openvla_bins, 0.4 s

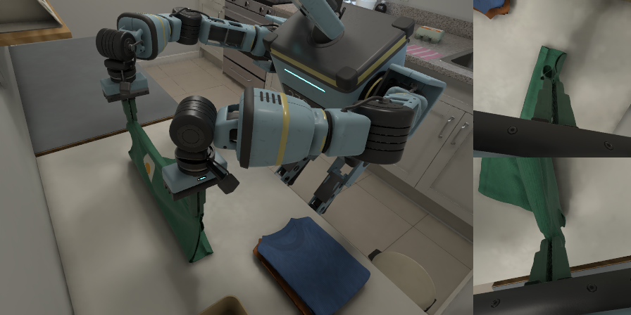R -306 -117 827, -6 77 64, -83 32 -46, 4. L -84 106 588, -8 77 63, -83 31 -47, 4. Base. Camera 626, 6 -76 -65

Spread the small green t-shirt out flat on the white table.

141 135 147 122 122 135 10 141 135 147 123 122 134 9 128 128 128
